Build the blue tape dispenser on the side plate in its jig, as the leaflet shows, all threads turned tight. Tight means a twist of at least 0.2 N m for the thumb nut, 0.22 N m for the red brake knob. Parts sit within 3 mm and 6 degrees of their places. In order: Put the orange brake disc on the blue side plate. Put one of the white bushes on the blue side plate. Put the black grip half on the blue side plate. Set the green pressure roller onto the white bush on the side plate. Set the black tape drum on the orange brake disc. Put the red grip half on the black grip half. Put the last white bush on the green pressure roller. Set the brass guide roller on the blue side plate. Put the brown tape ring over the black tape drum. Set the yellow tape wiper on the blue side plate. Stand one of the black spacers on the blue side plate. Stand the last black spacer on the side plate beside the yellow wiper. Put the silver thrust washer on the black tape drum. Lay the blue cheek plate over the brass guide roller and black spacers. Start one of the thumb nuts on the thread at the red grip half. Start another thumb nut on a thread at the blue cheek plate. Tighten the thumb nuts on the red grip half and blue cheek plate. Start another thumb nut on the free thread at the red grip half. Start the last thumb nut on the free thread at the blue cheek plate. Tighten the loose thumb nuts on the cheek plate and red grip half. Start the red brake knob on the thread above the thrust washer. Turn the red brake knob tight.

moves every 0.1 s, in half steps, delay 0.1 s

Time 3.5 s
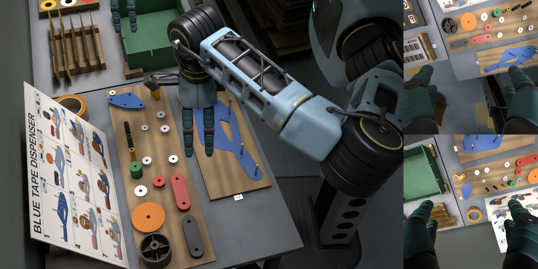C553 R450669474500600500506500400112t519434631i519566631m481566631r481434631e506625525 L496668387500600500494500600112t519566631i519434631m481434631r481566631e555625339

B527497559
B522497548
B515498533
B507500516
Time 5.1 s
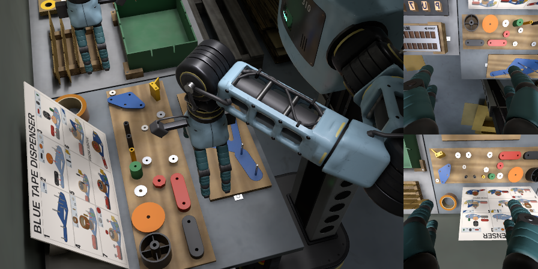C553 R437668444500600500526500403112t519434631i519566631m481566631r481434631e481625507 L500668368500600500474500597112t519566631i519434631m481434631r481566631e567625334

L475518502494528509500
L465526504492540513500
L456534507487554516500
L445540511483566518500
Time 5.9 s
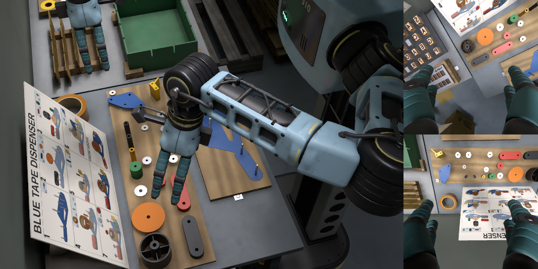C553 R437669444500600500526500403112t519434631i519566631m481566631r481434631e481625506 L484679370482598492532514594112t519566631i519434631m481434631r481566631e559627335

L416560553459630528500e452534509
L418562570454640531500e452544509
L419560588448650536500e451542512
L416548604437658551500e458546511
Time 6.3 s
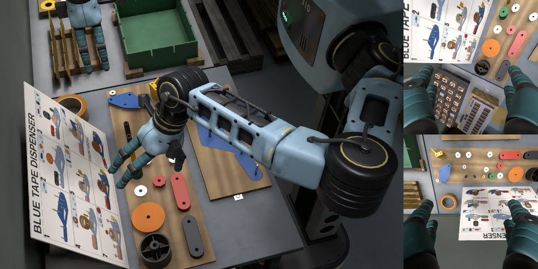C553 R437669444500600500526500403112t519434631i519566631m481566631r481434631e481625507 L468689378461592492582539542112t519566631i519434631m481434631r481566631e551631337

L413520616427664573500
L427490628421666591500
L463474644415666602500
L509474657412666605500
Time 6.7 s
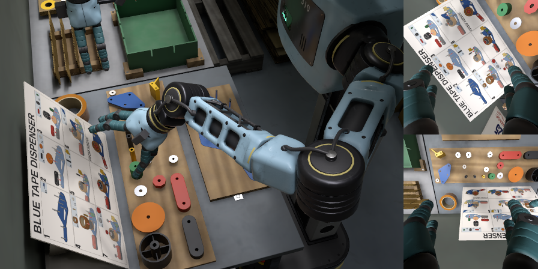C553 R437669444500600500526500403112t519434631i519566631m481566631r481434631e481625507 L452694398430570512554564445112t519566631i519434631m481434631r481566631e545638339

L544478643414658606500e500520500
L553482598421640601500e509508495
L560490558427626592500
L575504551428626582500e507504495
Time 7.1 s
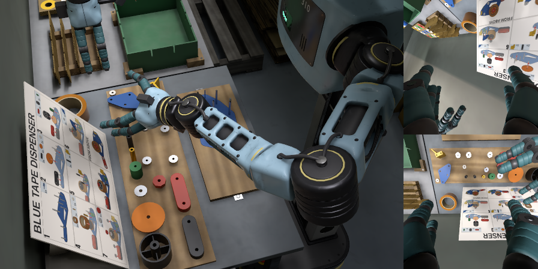C553 R437669444500600500526500403112t519434631i519566631m481566631r481434631e481625507 L455689422427539557448524418112t519566631i519434631m481434631r481566631e545641338

L595524554425630573500e491512505
L605552541420632566500e483520507
L600574508416626557500e478518511
L584588469413616549500e476516512
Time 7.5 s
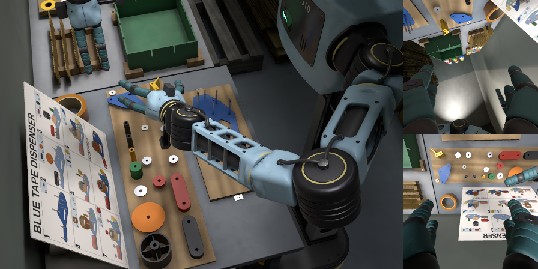C553 R437669444500600500526500403112t519434631i519566631m481566631r481434631e481625506 L471692431464544583409463481112t519566631i519434631m481434631r481566631e545642338

L559592433412602541500e478516511
Re499502494 L535584406412588532500e478516513
Re499500494 L516572389415574525500e480516513
L500554385420560520500e482512513
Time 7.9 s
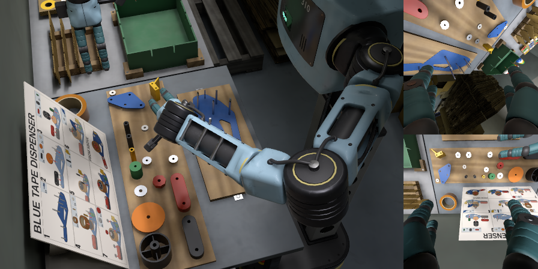C553 R437669444500600500526500403112t519434631i519566631m481566631r481434631e481625507 L483708422497578563435451558112t519566631i519434631m481434631r481566631e542645340

Re500504498 L490536387426548517500e484512512
L484522396435536512500e486512510
L484510410444528509500e486510510
L485504427455520505500e489508508
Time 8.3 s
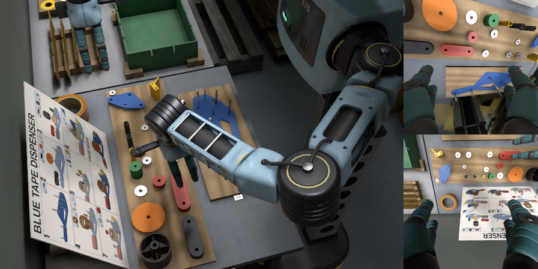C553 R437669444500600500526500403112t519434631i519566631m481566631r481434631e481625507 L482717402502597524464478591112t519566631i519434631m481434631r481566631e540648341

L490498448467514505500e491506507
L493496467477506502500
hold
hold
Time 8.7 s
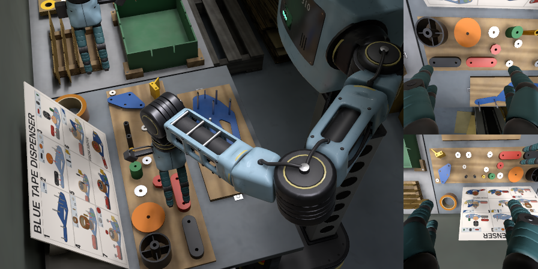C553 R437669444500600500526500403112t519434631i519566631m481566631r481434631e481625507 L480717391500600502474498596112t519566631i519434631m481434631r481566631e539649342

hold
L502500500500500500500
hold
Rt500506500i500494500m500494500r500506500 Lt500494500i500506500m500506500r500494500
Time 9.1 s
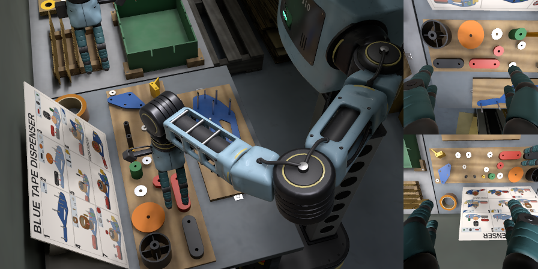C553 R437669444500600500526500403112t519434631i519566631m481566631r481434631e481625507 L480717390500600500474500596112t519566631i519434631m481434631r481566631e538648342

Rt500512500i500488500m500488500r500512500 L496510499t500488500i500512500m500512500r500488500
Rt500511500 L486524498t500488500i500512500m500512500r500488500
Rt500511500i500489500m500489500r500511500 L475544494t500490500i500511500m500511500r500489500
R502500502t500511500i500489500m500489500r500511500 L463560490t500490501i500516502m500515502r500485502
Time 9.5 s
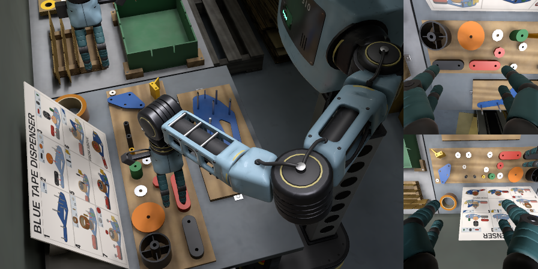C553 R437669444500600500526500403093t519446631i519555631m481555631r481445631e481625507 L478720389500600500474500596093t519554631i519445631m481445631r481555631e538649343

Rt500511496i500489498m500489498r500511498 L452578486t500497500i500503500m500503500r500497500
Rt500511489i500490492m500490492r500510492 L446586485t500488500i500519500m500519500r500481500
Rt500516482i500487486m500487486r500513486 L452582486t500473497i500539493m500539493r500461493
Rt500514485i500485483m500485483r500515483 L459568489t500503500i500495499m500496499r500505499
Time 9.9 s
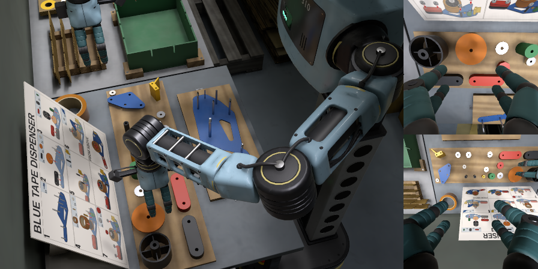C553 R437669444500600500526500403065t519461624i519542628m481542628r481458628e481625507 L469734387501600500474500596067t519543632i519460632m481460632r481540632e532655348

Rt500511489i500487486m500487486r500513486 L471550491i500483499r500517499
Rt500509494i500490490m500490490r500510490 L479534495t500517500m500476500r500524500
Rt500508497i500491494m500491494r500509494 L490520496
Rt500502499i500493497m500493497r500507497 L496508499
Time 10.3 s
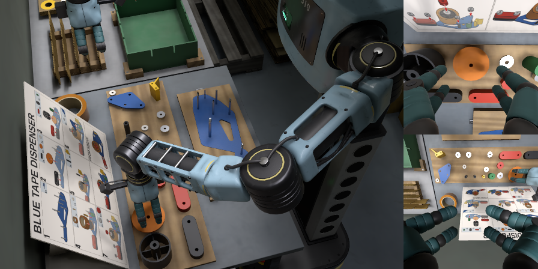C553 R437669444500600500526500403034t519476610i519526612m481526612r481474612e481625507 L464742385501600500474500596079t519548632i519453632m481454632r481547631e528660353

Rt500502499i500498498m500498498r500502498
Ri500499499m500499499r500501499
Rt500504498i500496498m500496498r500504498
Rt500501500i500499500m500499500r500501500
Rt500504498i500494497m500494497r500506497
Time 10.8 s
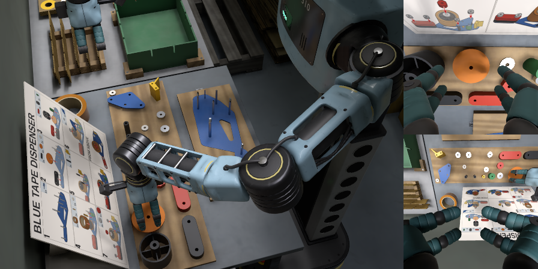C553 R437669444500600500526500403024t519481608i519521609m481521609r481479609e481625507 L464743385500600500474500596082t519549631i519451631m481451631r481549631e528661354

R506498503t500499501i500500501m500500501r500500501
Ri500500501m500500501r500500501 L504496503
hold
hold
hold
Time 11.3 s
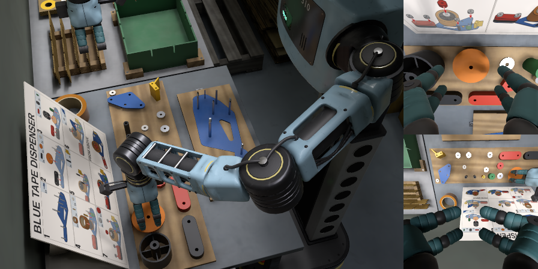C553 R437669444500600500526500403023t519480609i519519609m481519609r481481609e481625507 L464743385500600500474500596082t519549631i519451631m481451631r481549631e528660353

R504500503 L502504500
L502512502
L504520503
L504528503
L502536500
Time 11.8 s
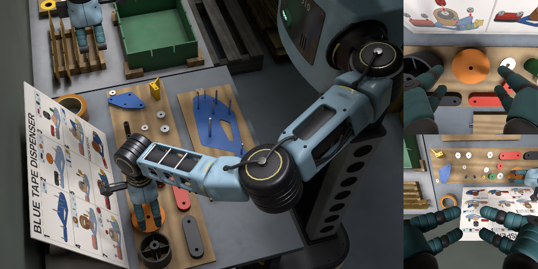C553 R438669444500600500526500403023t519480609i519520609m481520609r481480609e481625507 L464745385500600500474500596082t519549631i519451631m481451631r481549631e528661354

L502540500
L502538500
L502532502
L504524503
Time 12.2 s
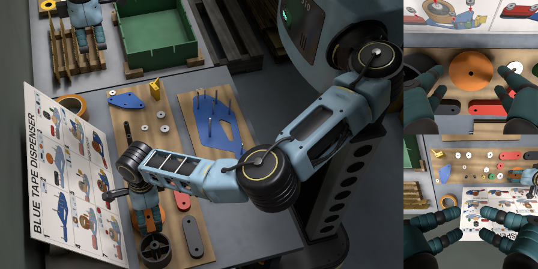C553 R437669444500600500526500403023t519480609i519520609m481520609r481480609e481625507 L464751385500600500474500596082t519549631i519451631m481451631r481549631e527665356

R504498503 L502514500
L502506500
hold
hold
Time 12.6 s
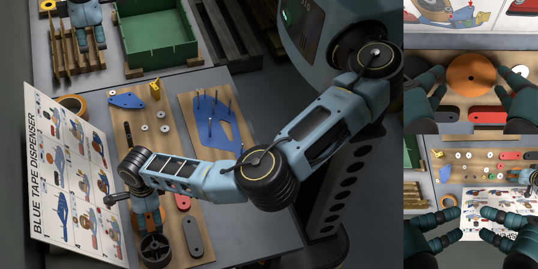C553 R438669445500600500526500403023t519480609i519520609m481520609r481480609e481625507 L464755385500600500474500596082t519549631i519451631m481451631r481549631e527666357

hold
Lt500489500i500512500m500512500r500488500
L502498502
Lt500489500i500512500m500512500r500488500
Lt500489500i500512500m500512500r500488500
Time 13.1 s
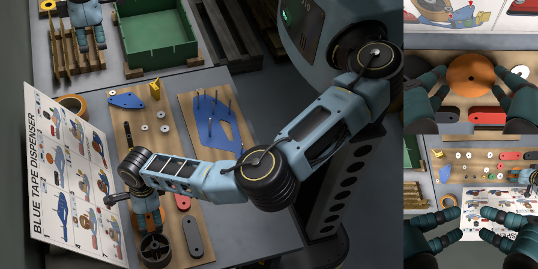C553 R438669445500600500526500403023t519480609i519520609m481520609r481480609e481625507 L464755385500600500474500596067t519541631i519458631m481458631r481542631e527666357

Lt500498500i500504500m500504500r500496500
Lt500496499i500508499m500508499r500493499
Lt500494499i500511499m500511499r500490499
Lt500492499i500512499m500512499r500488499
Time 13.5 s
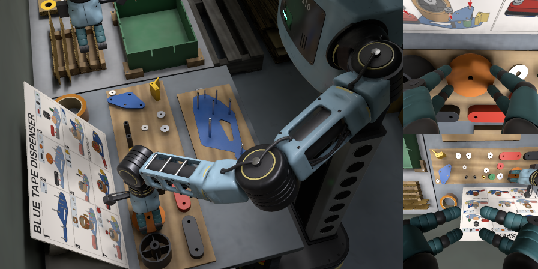C553 R438669445500600500526500403023t519480609i519520609m481520609r481480609e481625507 L464755385500600500474500596058t519537631i519463631m481463631r481536631e527666357

Lt500491499i500513498m500513498r500487498
Lt500492499i500513498m500514498r500486498
Lt500491498i500515497m500515497r500485497
Lt500490498i500516497m500516497r500483497
Lt499489498i500518496m500518496r500482496
Lt499488498i500519496m500519496r500481496
Lt499487498i500520496m500521496r500479496
L504502501
hold
L502500500
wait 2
R506514503500476500500 L504490501
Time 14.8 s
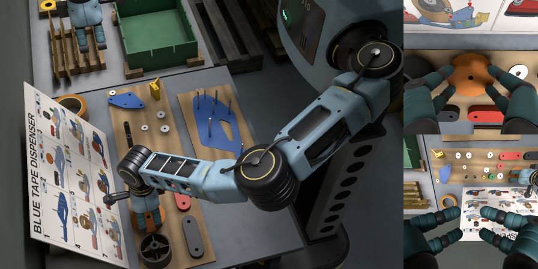C553 R438669445500600500526500403023t519480609i519520609m481520609r481480609e481625507 L464754385500600500474500596051t519533631i519466631m481467631r481533631e527666357

R511532506500450500500 L506480503
R517556509500428500500 L511468518
R524576514500418500500 L523462536
R528596517500412500500 L539458563
